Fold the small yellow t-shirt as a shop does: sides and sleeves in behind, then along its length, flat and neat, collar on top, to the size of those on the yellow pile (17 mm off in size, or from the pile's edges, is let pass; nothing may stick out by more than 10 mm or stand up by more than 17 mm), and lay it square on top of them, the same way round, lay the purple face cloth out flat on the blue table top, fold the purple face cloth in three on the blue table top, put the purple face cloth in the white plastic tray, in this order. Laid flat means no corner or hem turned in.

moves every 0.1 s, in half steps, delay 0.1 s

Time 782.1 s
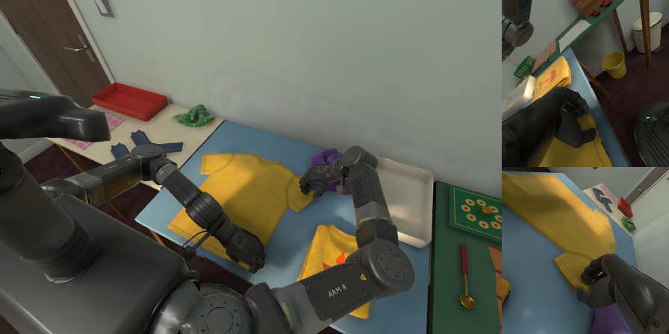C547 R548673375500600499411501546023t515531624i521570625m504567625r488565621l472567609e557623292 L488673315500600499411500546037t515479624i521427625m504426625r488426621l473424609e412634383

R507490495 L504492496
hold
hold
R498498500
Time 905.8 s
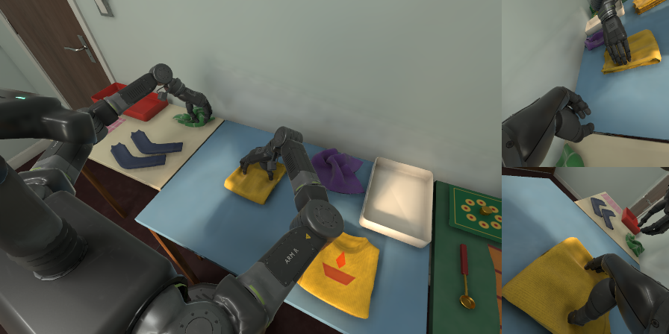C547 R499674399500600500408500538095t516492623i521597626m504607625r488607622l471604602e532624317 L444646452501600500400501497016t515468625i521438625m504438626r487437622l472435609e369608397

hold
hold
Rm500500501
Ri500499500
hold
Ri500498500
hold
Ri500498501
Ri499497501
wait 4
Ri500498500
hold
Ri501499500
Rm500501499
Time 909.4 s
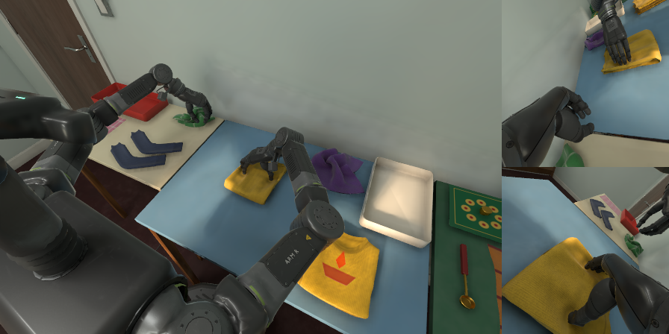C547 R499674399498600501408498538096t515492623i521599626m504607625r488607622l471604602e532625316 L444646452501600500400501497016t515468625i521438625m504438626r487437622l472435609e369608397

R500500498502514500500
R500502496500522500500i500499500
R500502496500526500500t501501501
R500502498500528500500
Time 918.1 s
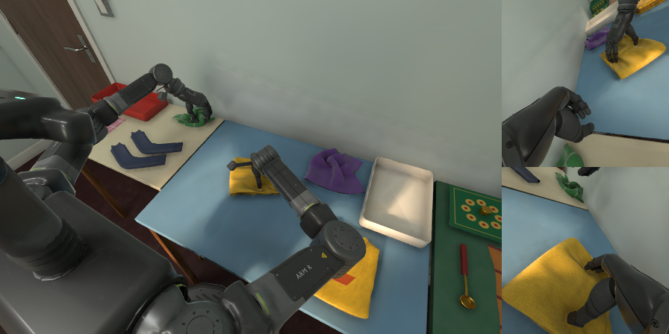C547 R499674399500600503486497599096t517491623i520597626m504607625r488607622l471604602e541627305 L444646452501600500400501497016t515468625i521438625m504438626r487437622l472435609e369608397

hold
Rt501501500
Rm500499499
Ri501500500
hold
hold
Rm499500501
Rt501500500
hold
hold
Ri499500500
hold
hold
hold
hold
hold
Rm500499500
hold
Ri501500500
Rm501500501
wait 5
Ri500499500
Ri499499500m499499499
hold
hold
hold
hold
Ri500499500
Rt500501500m500500501
Ri500498501
hold
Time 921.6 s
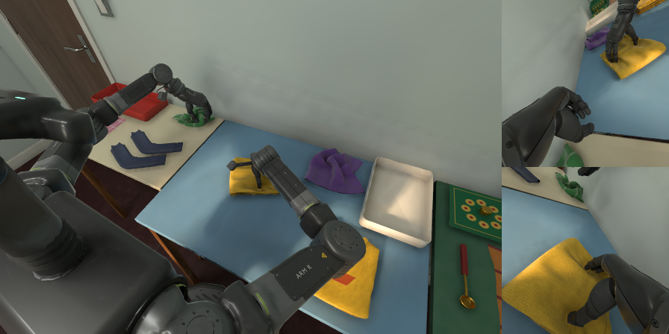C547 R499674399500600503486497599095t516491622i520597626m504606625r488607622l471604602e541627305 L444646452501600500400501497016t515468625i521438625m504438626r487437622l472435609e369608397

Ri500497501
hold
Rt501500500i500499500
hold
Ri501500500
hold
Ri501500500
hold
Ri500501499m501501499
hold
Ri500501500
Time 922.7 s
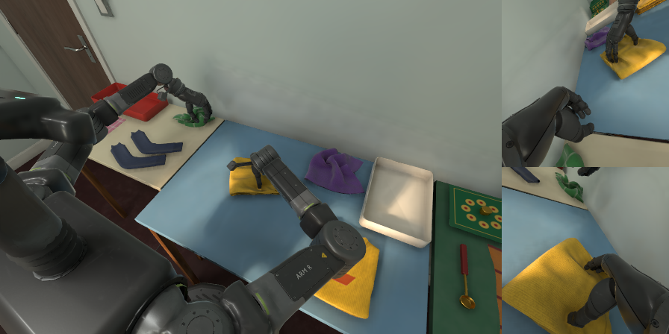C547 R499674399500600503487497599096t516491622i521598626m505607625r488607622l471604602e541627305 L444646452501600500400501497016t515468625i521438625m504438626r487437622l472435609e369608397

Ri500499501
Ri500498501
Rm500499500
R500502498500508500500
R500502498500518500500i499499500m499499501
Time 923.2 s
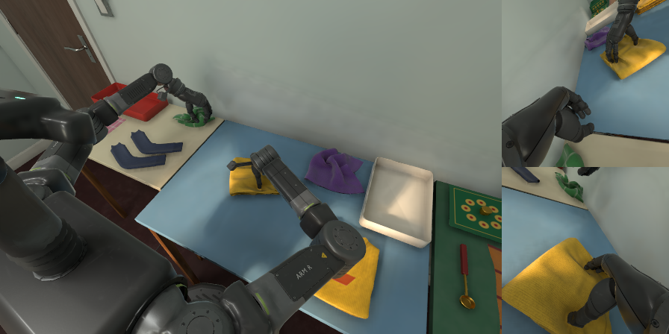C547 R499674399500600503487497599096t516491622i521597626m505607625r488607622l471604602e541628305 L444646452501600500400501497016t515468625i521438625m504438626r487437622l472435609e369608397

R500504498500526500500i499500500
R500502496500528500500
R500502496500530500500
R500504496500530500500
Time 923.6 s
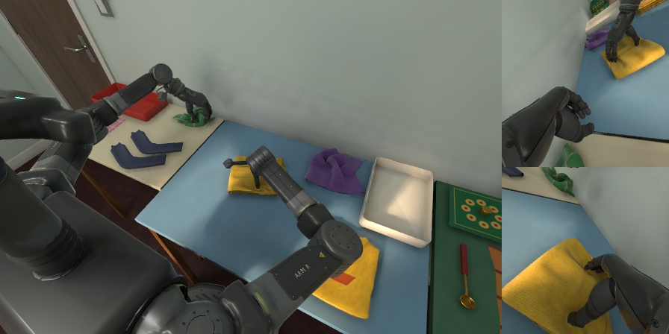C547 R499674399500600503504497600096t516491622i521597626m504607625r488607622l471604602e540629306 L444646452501600500400501497016t515468625i521438625m504438626r487437622l472435609e369608397

R500504498500530500500i500500499
R500502498498530500500
R500502498498530500500i500501499
R500502496500530500500i500500501
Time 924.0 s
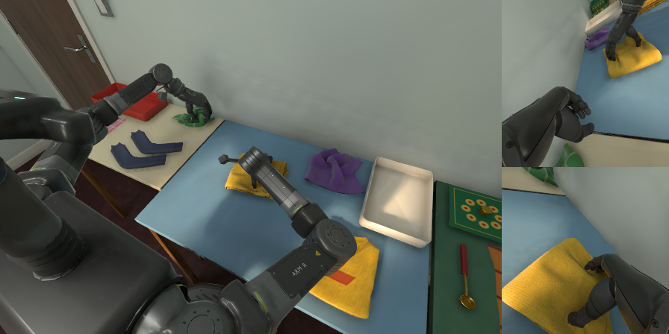C547 R499674399501600502524498597096t516491622i521597625m504606625r488607622l471604602e537631308 L444646452501600500400501497016t515468625i521438625m504438626r487437622l472435609e369608397

R500502496500530500500i500499501
R500502496500530500500i500497501
R500504498500530500500
R500504498500530500500
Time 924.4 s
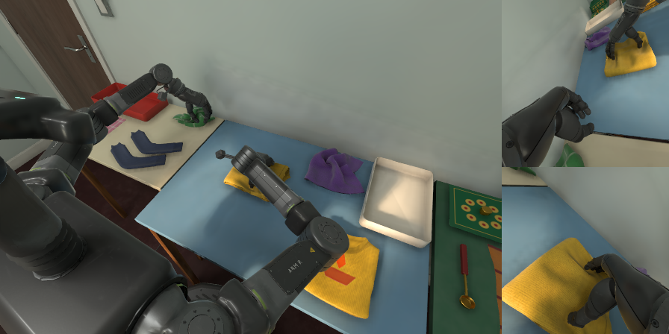C547 R499674399501600502542497591095t516491622i521597626m504606625r488607622l471604602e534632311 L444646452501600500400501497016t515468625i521438625m504438626r487437622l472435609e369608397

R500502496498530500500
R500504496498530500500
R500504496500530500500i499500500
R500502496500530500500t502501500
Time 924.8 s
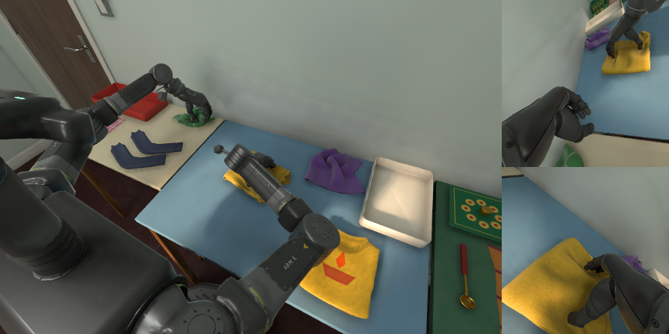C547 R499674399502600502559498580095t516491622i521596626m504606625r488607622l471604602e530634314 L444646452501600500400501497016t515468625i521438625m504438626r487437622l472435609e369608397

R502502496500530500500
R502504498498530500500
R500502498498530500500
R500502498500530500500
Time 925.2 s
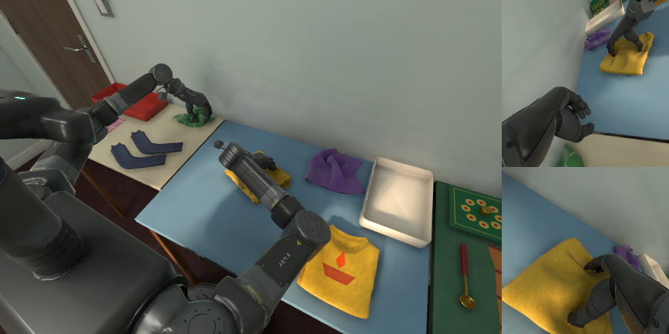C547 R499674399502600501574498567095t516492622i520597626m504606625r488607622l471604602e525634317 L444646452501600500400501497016t515468625i521438625m504438626r487437622l472435609e369608397

R500502496500530500500
R502504496500530500500i501500500
R500502496500530500500
R500502496500530500500
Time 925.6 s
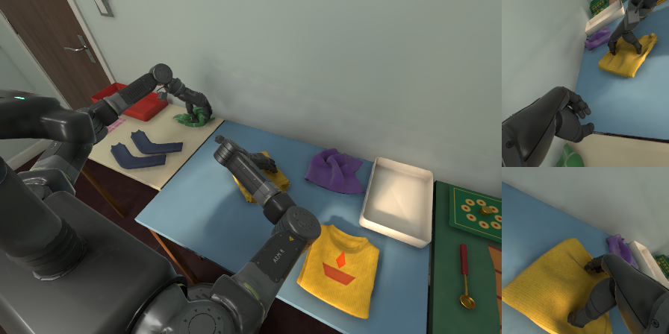C547 R499674399502600501586497551095t516492622i521597626m504606625r488607622l471604602e520635320 L444646452501600500400501497016t515468625i521438625m504438626r487437622l472435609e369608397

R500502496498530500500
R500504498498530500500
R500502498500530500500i499499500
R500502496500530500500m500500499
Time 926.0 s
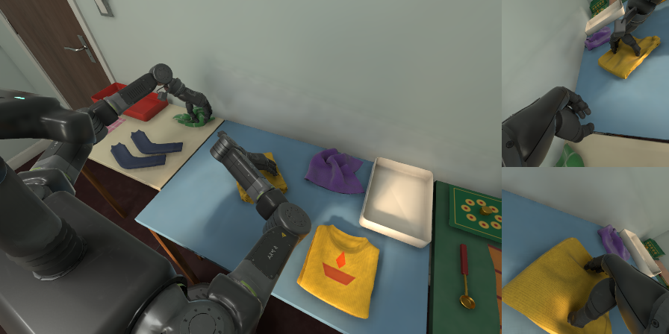C547 R499674399503600500594497533095t516492622i521597626m504606625r488607622l471604602e515635324 L444646452501600500400501497016t515468625i521438625m504438626r487437622l472435609e369608397

R500502496500530500500
R500502496500530500500
R500502496500530500500
R500504496500530500500
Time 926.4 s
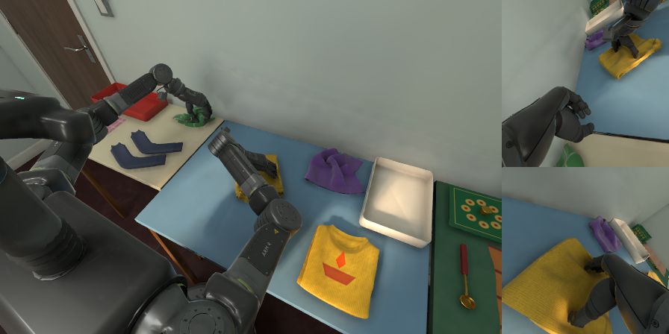C547 R499674399503600500599497514095t516492622i521597626m504606624r488607622l471604602e510635326 L444646452501600500400501497016t515468625i521438625m504438626r487437622l472435609e369608397

R500502498500530500500m500500501
R500502498500530500500i500499500
R500502498500530500500i500498500
R500502496498530500500i500498501
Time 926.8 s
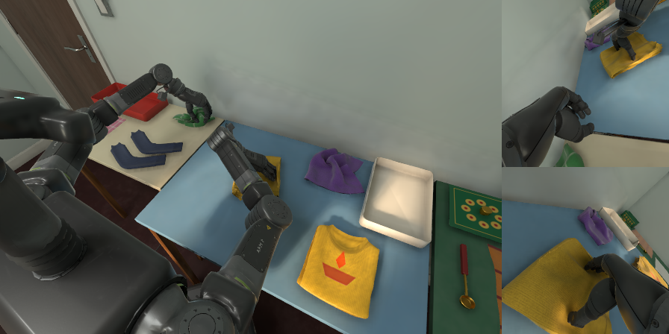C547 R499674399503600500600497494095t516492622i521597626m504607625r488607622l471604602e505633330 L444646452501600500400501497016t515468625i521438625m504438626r487437622l472435609e369608397

R502500496500530500500i499497501
R500502496500530500500
R500502496500530502500
R500502496500530502500i500499500m499500500
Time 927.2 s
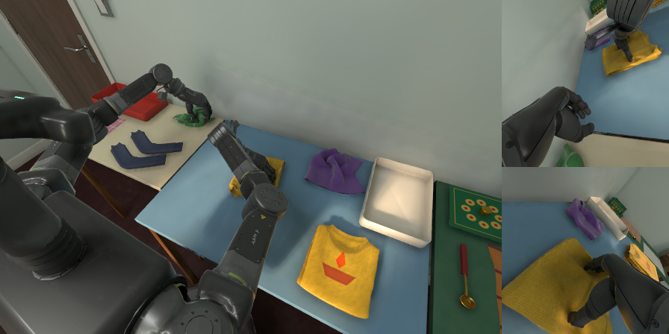C547 R499674399503600499597497474094t516492622i520595627m504606625r488607622l471604602e502625333 L444646452501600500400501497016t515468625i521438625m504438626r487437622l472435609e369608397

R500502496500524500500
Ri499500500
Ri499500500
R500502496500502502500i500501500
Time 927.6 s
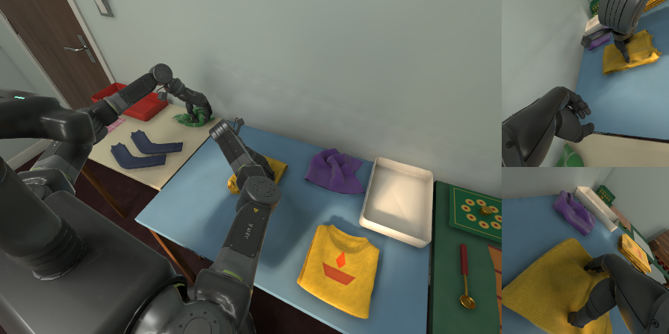C547 R499674399503600499593497462094t516492622i520596626m504606625r488607622l471604602e500623335 L444646452501600500400501497016t515468625i521438625m504438626r487437622l472435609e369608397

hold
hold
Re500486504
hold
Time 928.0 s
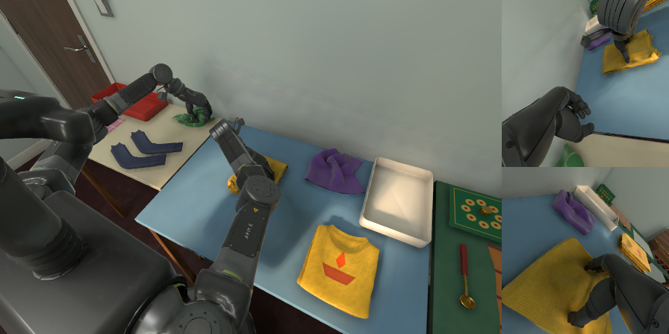C547 R499674399502600499592497462095t516492622i520597626m504606625r488607622l471604602e500622335 L444646452501600500400501497016t515468625i521438625m504438626r487437622l472435609e369608397

hold
Ri500501500
hold
Rm500499500
Ri500501499
Ri501502499
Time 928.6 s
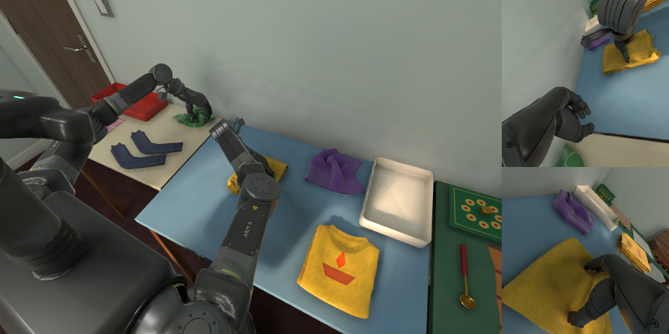C547 R499674399502600499592497462095t516492622i521597627m504606625r488607622l471604602e500621335 L444646452501600500400501497016t515468625i521438625m504438626r487437622l472435609e369608397

Ri501503499m501500501
hold
Ri500501500
Rm500499500
hold
Ri500499500
hold
Ri499500500
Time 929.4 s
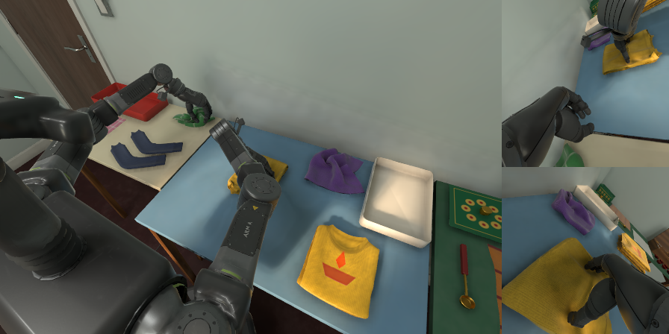C547 R499674399502600499592497462095t516492622i521598626m504606626r488607622l471604602e500621335 L444646452501600500400501497016t515468625i521438625m504438626r487437622l472435609e369608397

Ri499500500
Ri499499501m499499500
hold
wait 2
Ri500502499
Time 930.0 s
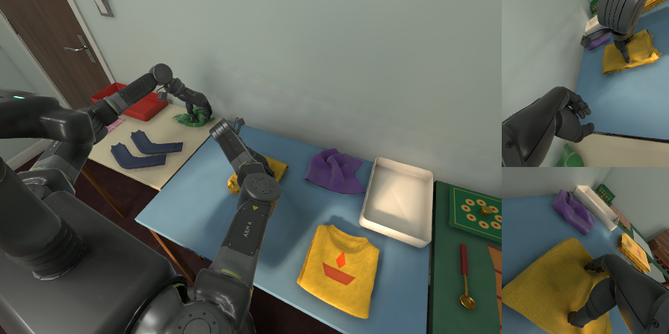C547 R499674399502600499592497462095t516492622i520597627m504606625r488607622l471604602e500621335 L444646452501600500400501497016t515468625i521438625m504438626r487437622l472435609e369608397

Ri500504499
Ri500506498
Ri501508497
Ri501508497
Ri501508497m501500500
Ri501509497
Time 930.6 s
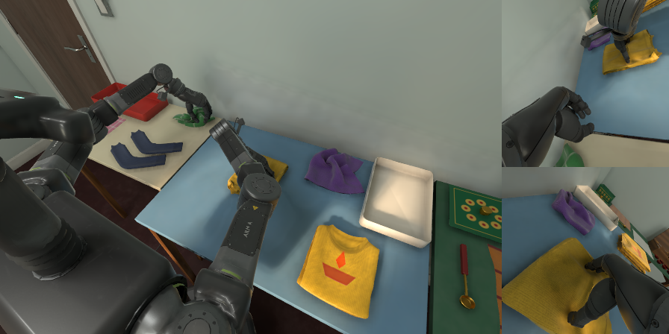C547 R499674399502600499592497462096t516492622i521601626m504606625r488607622l471604602e500621335 L444646452501600500400501497016t515468625i521438625m504438626r487437622l472435609e369608397

Ri501509497
Ri500508497
hold
hold
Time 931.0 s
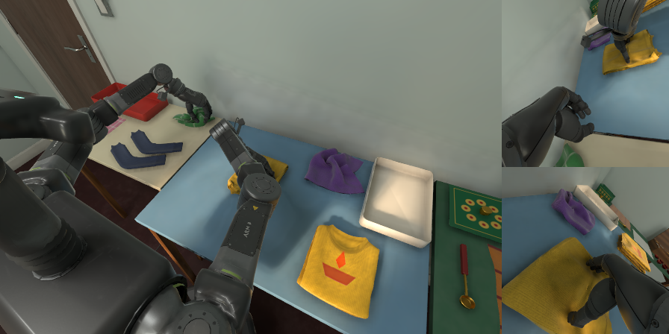C547 R499674399502600499592498462096t517492622i521609623m504607625r488607622l471604602e500621335 L444646452501600500400501497016t515468625i521438625m504438626r487437622l472435609e369608397

Ri500500499m500499500
Ri500499500
Ri500499500
R500500498m499500500
hold
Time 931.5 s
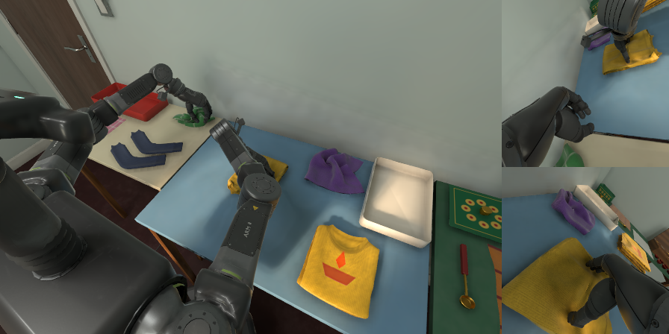C547 R499674399502600499592498461096t516492622i521605624m504606625r488607622l471604602e500621335 L444646452501600500400501497016t515468625i521438625m504438626r487437622l472435609e369608397

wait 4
Rt501500500
hold
Ri501504498
hold
Rm500500501
Rt500500501
Ri501505498m501500500
hold
hold
Ri500503499
hold
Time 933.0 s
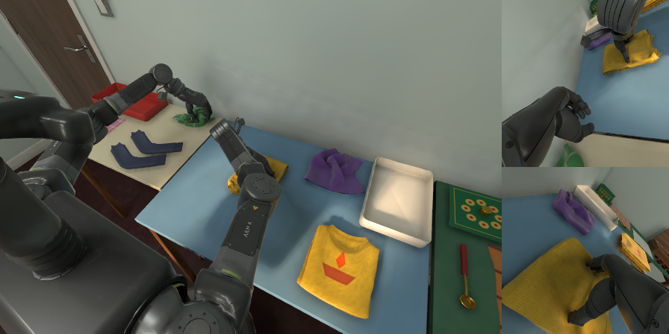C547 R499674399502600499592498461096t516492623i522607624m504607625r488607622l471604602e500621335 L444646452501600500400501497016t515468625i521438625m504438626r487437622l472435609e369608397

Rt501500500m500499500
hold
Ri499500500
Ri499499501
Rm499500501
Ri500498501
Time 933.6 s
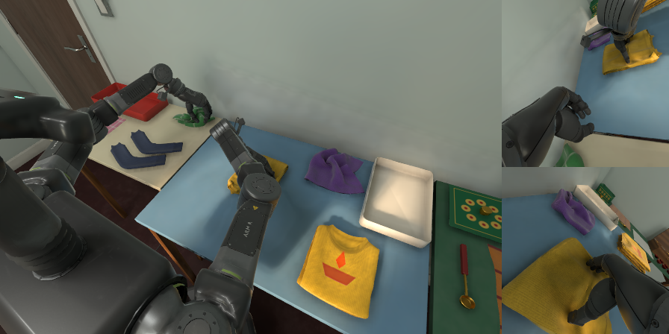C547 R499674399502600499592498461096t516492623i521608623m504606625r488607622l471604602e500621335 L444646452501600500400501497016t515468625i521438625m504438626r487437622l472435609e369608397

hold
hold
Ri500498501
hold
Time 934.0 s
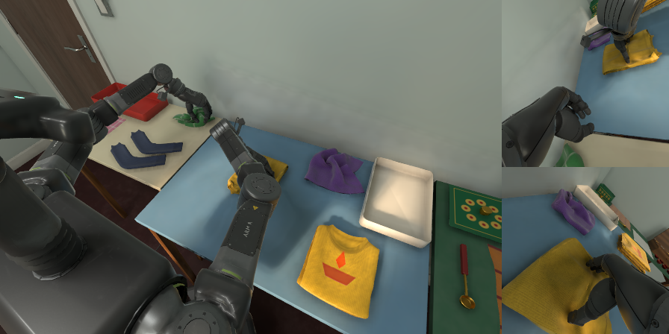C547 R499674399502600499592498461096t516492623i521606624m504606625r488607622l471604602e500621335 L444646452501600500400501497016t515468625i521438625m504438626r487437622l472435609e369608397

hold
Rm500499500
hold
Rm500500499
hold
Ri501499501
Rm501500500
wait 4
Ri500501500
Ri500502500m500500501
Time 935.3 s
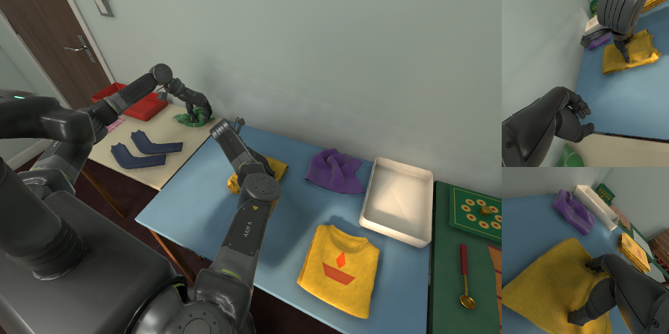C547 R499674399502600499592498461096t516492623i522605625m504606625r488607622l471604602e500621335 L444646452501600500400501497016t515468625i521438625m504438626r487437622l472435609e369608397

hold
hold
Ri499501500m499500500
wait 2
Ri500501500
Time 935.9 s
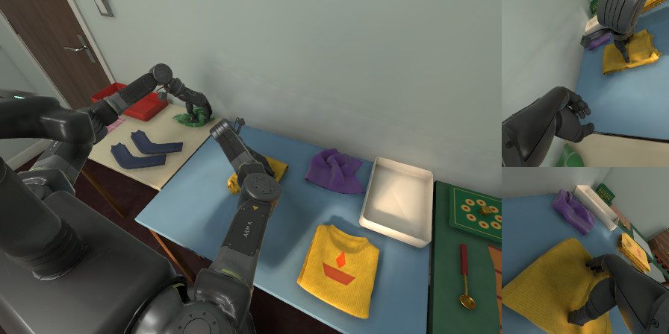C547 R499674399502600499592498461096t516492623i521606624m504606625r488607622l471604602e500621335 L444646452501600500400501497016t515468625i521438625m504438626r487437622l472435609e369608397

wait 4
Rm500499500
hold
Rm501500500
hold
hold
Ri501501500
hold
hold
hold
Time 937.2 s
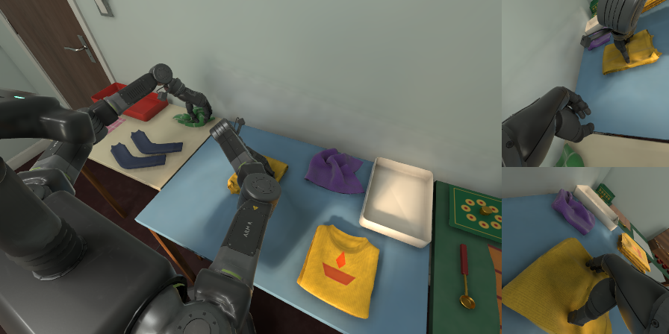C547 R499674399502600499592498461096t516492623i522607624m504606625r488607622l471604602e500621335 L444646452501600500400501497016t515468625i521438625m504438626r487437622l472435609e369608397

hold
hold
Ri500499500
Rm499500500
Ri499499500
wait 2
R500490498
R500478498e504476504
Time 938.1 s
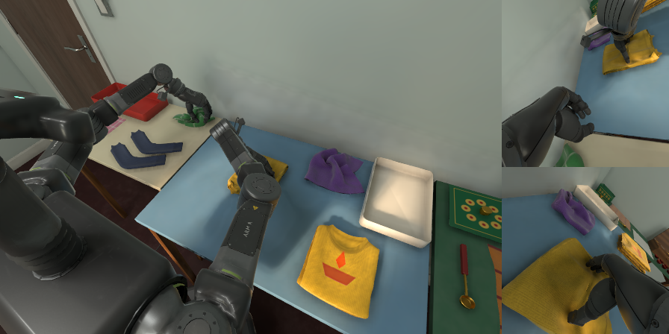C547 R499674399502600499592498461096t516492623i521606624m504606625r488607622l471604602e501621335 L444646452501600500400501497016t515468625i521438625m504438626r487437622l472435609e369608397

R500468498e507462507
R500466496t500499500e507462507
R500474496t499497500e504476504
Rt499497500
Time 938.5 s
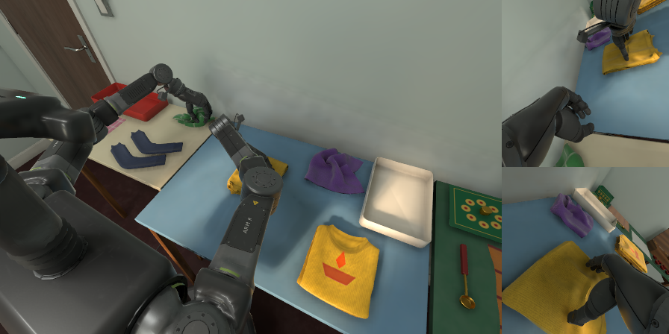C547 R499669399502600499592497462096t517491623i521605624m503606625r488607622l471604602e503614336 L444646452501600500400501497016t515468625i521438625m504438626r487437622l472435609e369608397

Rt499497500
hold
hold
hold
